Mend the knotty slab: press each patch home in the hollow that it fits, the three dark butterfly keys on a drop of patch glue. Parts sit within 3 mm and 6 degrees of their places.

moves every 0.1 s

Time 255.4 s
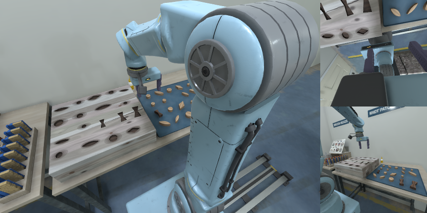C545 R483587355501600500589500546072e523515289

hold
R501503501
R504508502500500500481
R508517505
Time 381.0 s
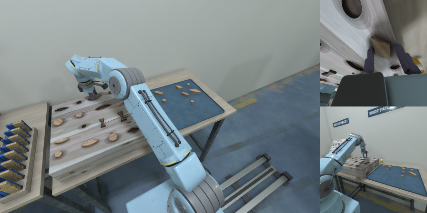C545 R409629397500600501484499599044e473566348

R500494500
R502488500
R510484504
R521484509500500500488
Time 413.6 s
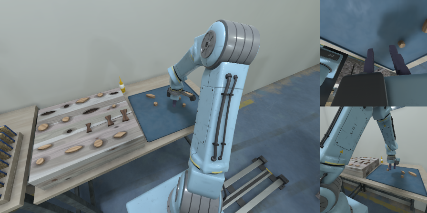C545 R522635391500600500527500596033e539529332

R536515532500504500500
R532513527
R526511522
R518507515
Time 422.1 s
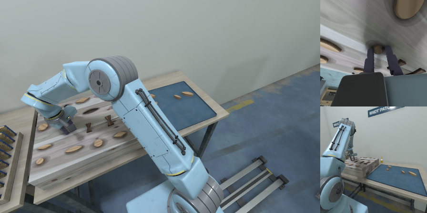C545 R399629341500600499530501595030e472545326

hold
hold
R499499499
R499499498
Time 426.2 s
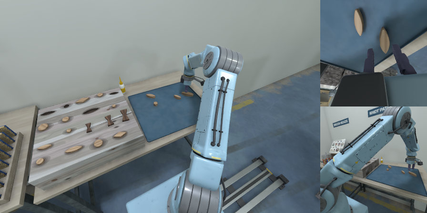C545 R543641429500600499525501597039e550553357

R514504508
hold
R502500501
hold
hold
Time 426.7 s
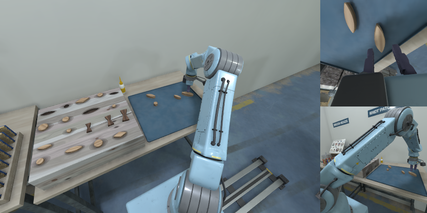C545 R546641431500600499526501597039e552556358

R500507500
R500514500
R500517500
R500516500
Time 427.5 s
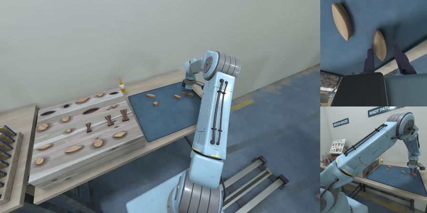C545 R546649431500600499526501597039e553559361

R500500501
hold
R500500501500500500461
hold
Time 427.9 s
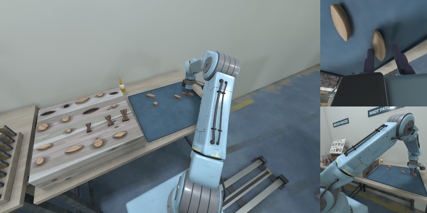C545 R546649432500600499526501597038e552560361

hold
hold
hold
hold
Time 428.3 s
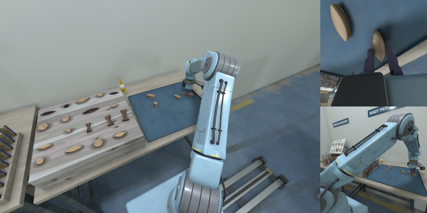C545 R546650432500600499526501597024e552560361

hold
hold
R500493500
R499485499
R496476498
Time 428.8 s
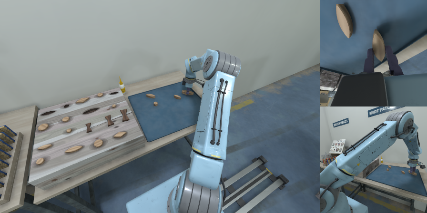C545 R546645431500600499526501597024e552558360

R490470495500499500500
R476470489500498500500
R462475483500497500500
R453482480500495500500
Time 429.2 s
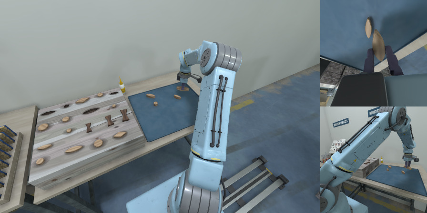C545 R534634426500600500522500598024e547549354

R451485479500493500500
R449486478500491500500
R450487477500490500500e482486488
R451487478499490500500e483488489
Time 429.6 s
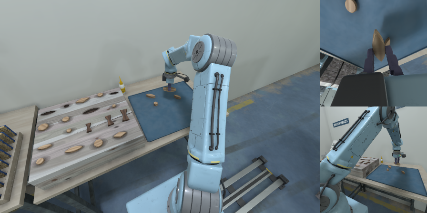C545 R515628417500600500510500599024e538542348

R450486478499489500500e481489490
R449486478500489500500
R449487477500489500500
R449486478500490500500
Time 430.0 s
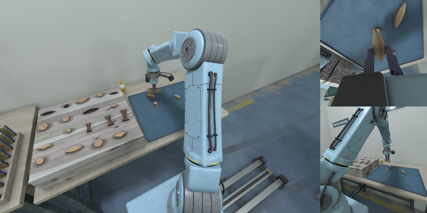C545 R490622406501600500492500600024e529537344

R450487478500490501500
R449489477500489501500
R450493477499489500500
R448496477499489500500
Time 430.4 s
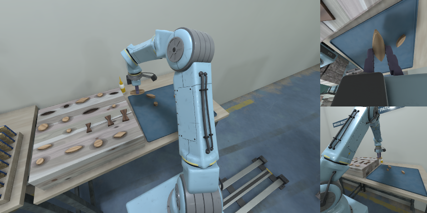C545 R468618396500600499476501597024e519535341

R448498477500489500500
R449500478500490500500
R448502477500490500500
R449503478500490501500e474510504
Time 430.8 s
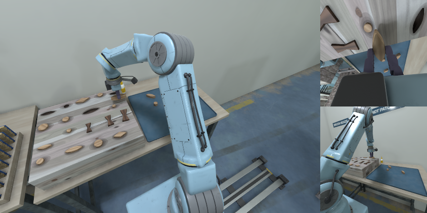C545 R446618386501600500461500592024e508538341

R449503477500490501500e473512504
R449502478500492500500
R450502478500494500500
R456502480
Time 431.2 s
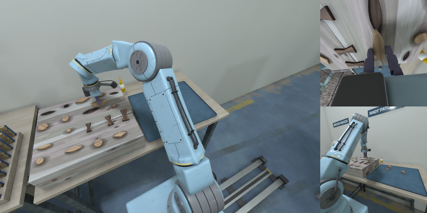C545 R424619377500600500451501587024e494543341

R465502484500499500500
R475501489
R485501494
R493500497
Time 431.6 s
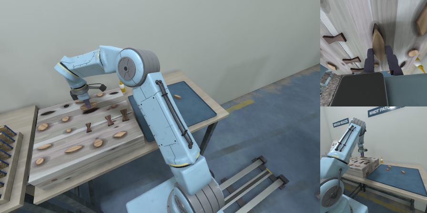C545 R414619372500600500451501587024e486547340

R498500499
hold
hold
R500506500498499504500
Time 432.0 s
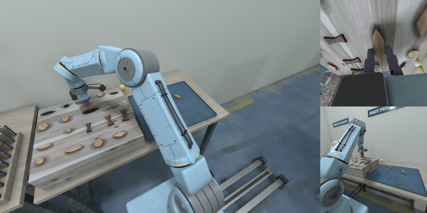C545 R414619372500600499450500587024e485547340

R499512500497499508500
R500514501497499507500
R500511500
R500508500499500501500
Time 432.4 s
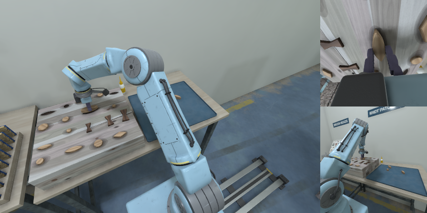C545 R414624372492600496449500586024e489548343

R501505500
R502503501
R502502501501500499500
R501502501503500496500
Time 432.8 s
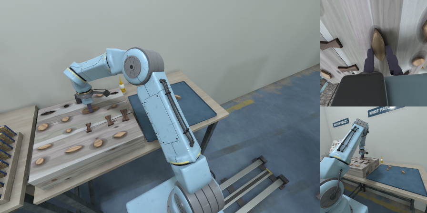C545 R414626372492600496449500586024e489548344

R500504500504500493500
R500507500503500495500
R500510500502500498500
R500507500
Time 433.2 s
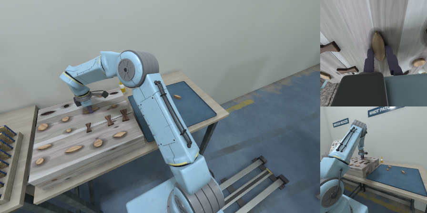C545 R414629372499600501449499586024e485549342

hold
hold
R500502500
R500500500499500499513
hold
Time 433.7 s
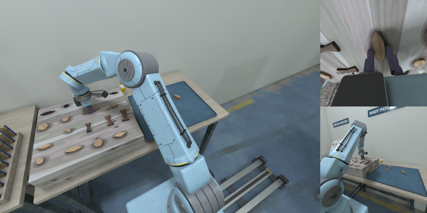C545 R414628372499600500449500586029e485549342

hold
hold
hold
R501499499
R501499498
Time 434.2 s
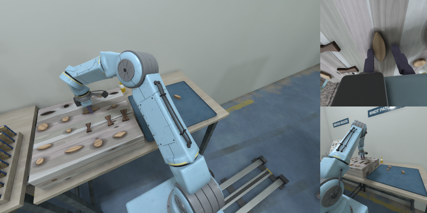C545 R414629372500600500449500586038e485549342

R501499498
hold
hold
hold
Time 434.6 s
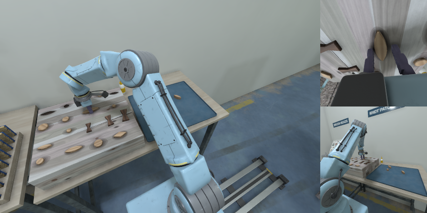C545 R415628372500600500449500586038e485549342

R500495500
R501489501
R509485503
R519485508500501500500
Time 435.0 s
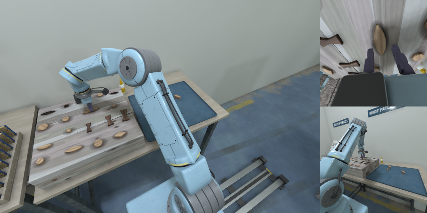C545 R416624372500600500449500586038e487547341

R532488514500504500500
R541493518500506500500e531486503
R546497520500508500500e533487503
R547499520500510500500e530489500
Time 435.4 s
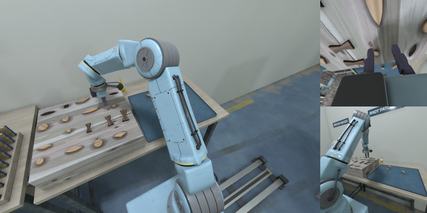C545 R435621381499600500458499591038e499541342

R548500521500512500500
R547499520500512500500
R546500520500512500500
R548502521500512499500
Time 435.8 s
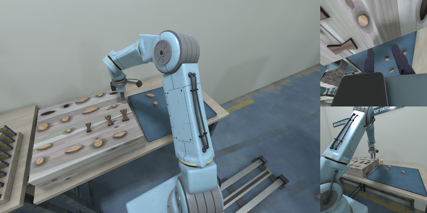C545 R456621390499600501476499597038e511537341

R547506520499512499500
R546511520500512500500
R544518520500512500500
R542523519500512500500
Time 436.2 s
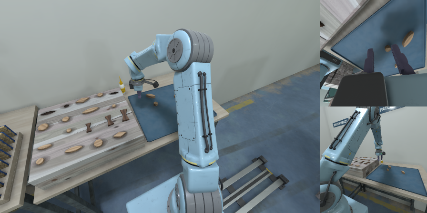C545 R475627398500600500494500600038e520537342

R539527517500510499500
R536528515500508499500
R531526514500505500500
R525520510500502500500
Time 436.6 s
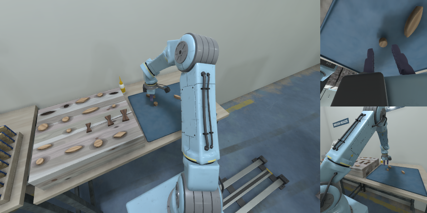C545 R490638404500600500504500600038e526541348

R518514507
R510508504
R504504502
R501501501
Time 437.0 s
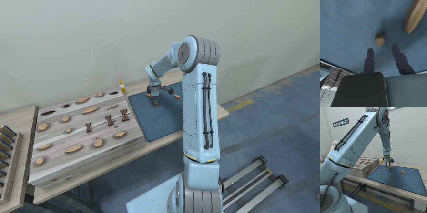C545 R494641406500600500504500600038e528543350

hold
hold
R500507500
R500514500
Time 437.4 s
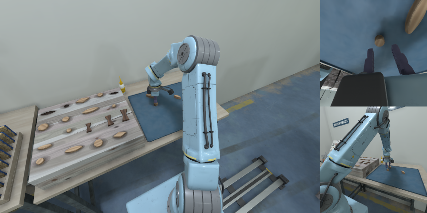C545 R494643406500600500504500600038e528543350

R500517500e502508509
R500515500
R501511500
R500507500
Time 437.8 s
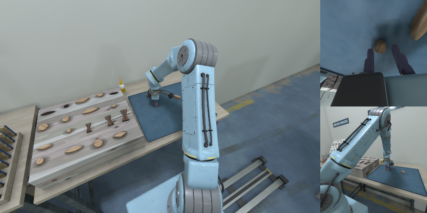C545 R494649406500600500504500600038e528546353

R500503502
R500501503
hold
hold
R500500500500500500462
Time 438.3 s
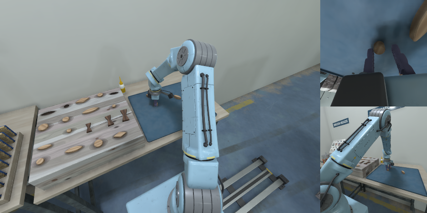C545 R494650407500600500504500600038e528547354

hold
hold
hold
hold
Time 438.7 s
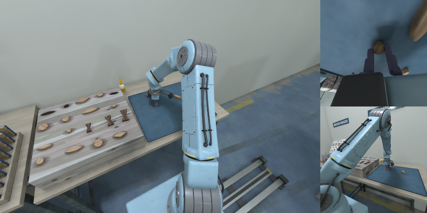C545 R494650407500600500504500600023e528547354

hold
hold
hold
R500494500
R499486500
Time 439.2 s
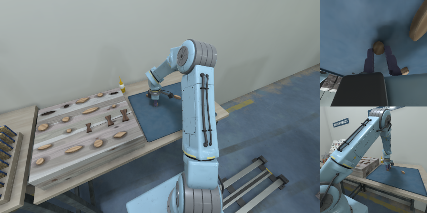C545 R494649407500600500504500600023e528547354

R496475500
R492466500500501500500
R480461499500502500500
R468461499500503500500
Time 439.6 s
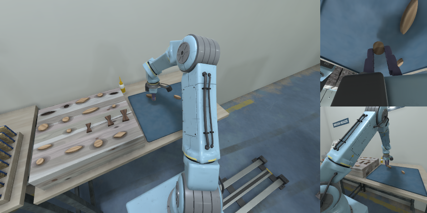C545 R490635407500600500506500600023e526541348

R460465498499504500500
R457470498500506500500
R453475498500506500500
R451480498500506500500
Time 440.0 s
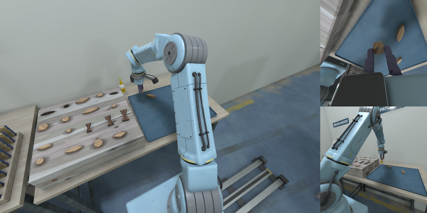C545 R471621406500600500514500599023e516540346

R450487498500506500500
R447494497500506500500
R446499497500506500500
R447502498500506500500
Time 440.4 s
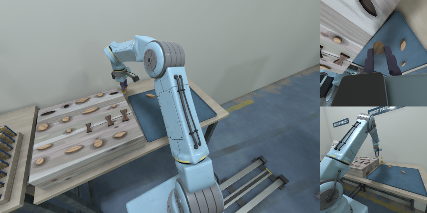C545 R451618405501600500522500598023e501546348

R448503498500506501500
R449504498500505501500
R456503498500503500500
R463502498
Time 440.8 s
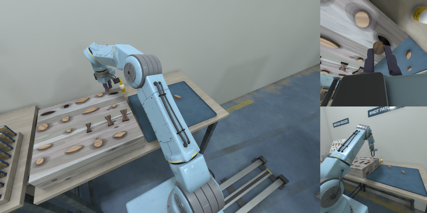C545 R427619404500600500530500595023e485556349

R476501499
R485501499
hold
R498500500
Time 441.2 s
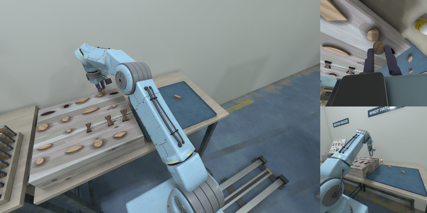C545 R419620404500600500530500595023e479561349

hold
hold
B500501500
B500508500
B500520500
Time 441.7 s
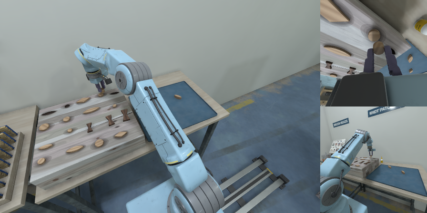C545 R419619404500600500530500595023e480561350

B500534500
B500545500
B500553500
B500557500
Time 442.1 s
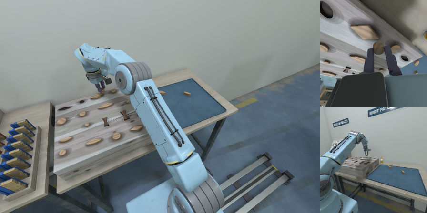C545 R419619404500600500530500595023e482561351

B500557500
B500554500
B500546499
B500535499
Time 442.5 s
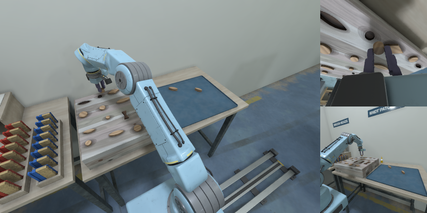C545 R420619404500600500530500595023e481561350

B500522500
B500510500
hold
hold
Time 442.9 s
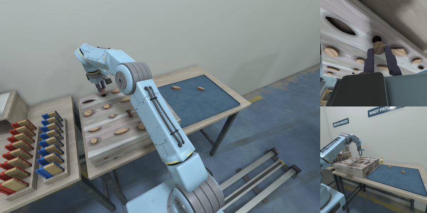C545 R420619404500600500530500595023e479561349

hold
hold
hold
R500507499503500506500
R499513498505500512500
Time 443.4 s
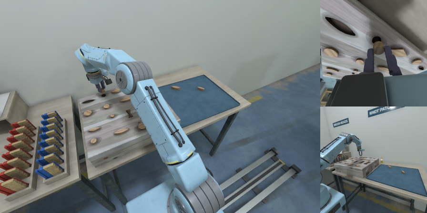C545 R420621404497600501530500595023e481560349

R500513498504500512500
R499511499502500507500
R500508499501500503500
R500504500
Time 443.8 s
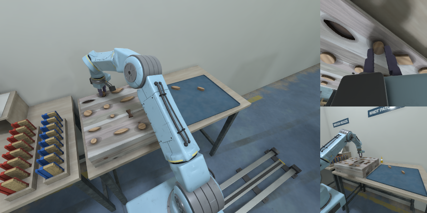C545 R419626403486599505530499595023e487556350

R501502500
R502502500499500497500
R501502499497500492500
R499505500496500488500
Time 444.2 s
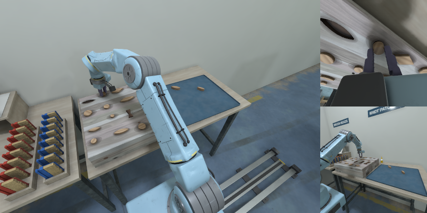C545 R420626403491599504530499595023e485557350

R499509500497500490500
R499510500498500495500
R499506500
hold
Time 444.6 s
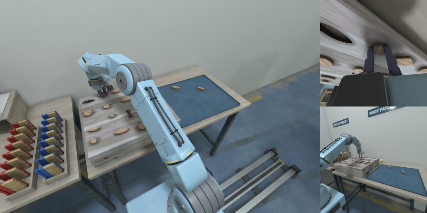C545 R419629403500600500530500595023e479563351

R500504500500500500500
hold
R500503500
R500502500
R500500500500500500513
hold
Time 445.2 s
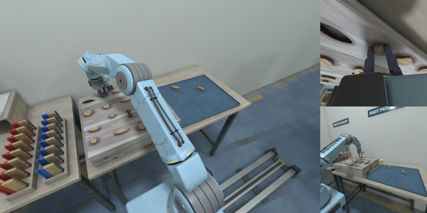C545 R419629403500600501530499595027e479563350

hold
hold
hold
R499499498
R499499497
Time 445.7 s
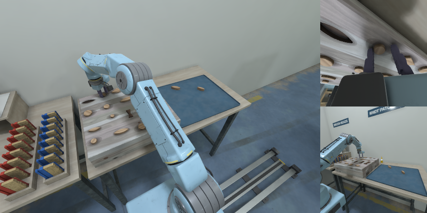C545 R419629403500600501530499595036e479562350

hold
hold
hold
R500494500
R502488500500500500494
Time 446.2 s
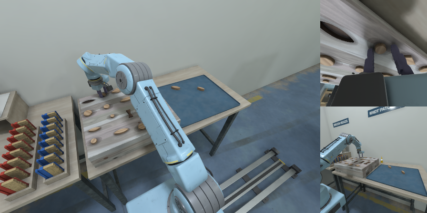C545 R419628402500600501530499595036e479562350

R511484503
R524484507
R539488511
R548493514500501500500
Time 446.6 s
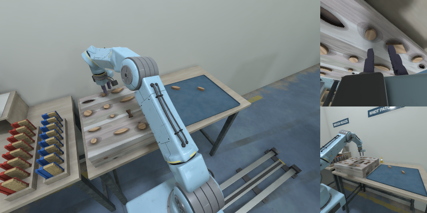C545 R429622405500600501530499595030e487556349

R553497516
R553499515500502500500
R554500515
R552500515499502500500
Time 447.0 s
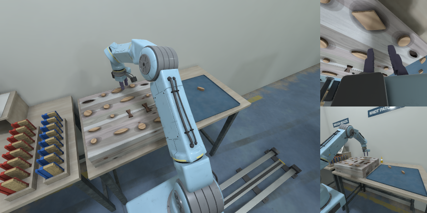C545 R452621412500600501532499595030e501548350

R552500515499502500500
R554500516500502499500e531494503
R554500515500502499500
R552500515500502500500
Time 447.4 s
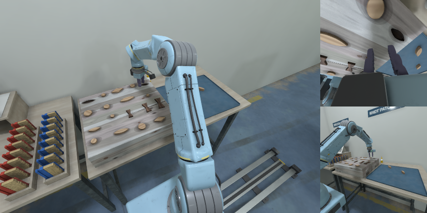C545 R475621418501600500535500594030e514546351

R552499515500503500500
R554500515500503500500
R553502515500502500500
R553504515500502500500
